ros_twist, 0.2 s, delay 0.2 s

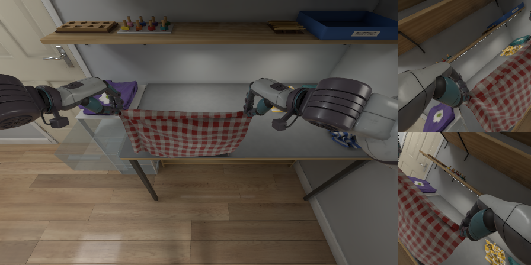R 572 -172 1142, 36 13 -92, 87 31 39, 0, tips 21 49 154, 30 60 154, 11 62 155. L 575 289 1143, 35 -14 -93, -87 32 -38, 0, tips 25 -57 152, 30 -75 153, 6 -65 155. Base. Head 0 49. Camera 162 0 1494, 66 0 -75, 0 -100 0

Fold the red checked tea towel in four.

right_twist: {linear: {x: 0.000, y: 0.000, z: 0.000}, angular: {x: 0.00, y: 0.00, z: 0.00}}
right_gripper: {position: 0.000}
right_thumb: {thumb_x: 0.000, thumb_y: 0.000, thumb_z: 0.000}
right_index: {index_x: 0.000, index_y: 0.000, index_z: 0.000}
right_middle: {middle_x: 0.000, middle_y: 0.000, middle_z: 0.000}
left_twist: {linear: {x: 0.000, y: 0.000, z: 0.000}, angular: {x: 0.00, y: 0.00, z: 0.00}}
left_gripper: {position: 0.000}
left_thumb: {thumb_x: 0.000, thumb_y: 0.000, thumb_z: 0.000}
left_index: {index_x: 0.000, index_y: 0.000, index_z: 0.000}
left_middle: {middle_x: 0.000, middle_y: 0.000, middle_z: 0.000}
cmd_vel: {linear: {x: 0.000, y: 0.000}, angular: {z: 0.00}}
head: {pan: 0.00, tilt: 0.00}
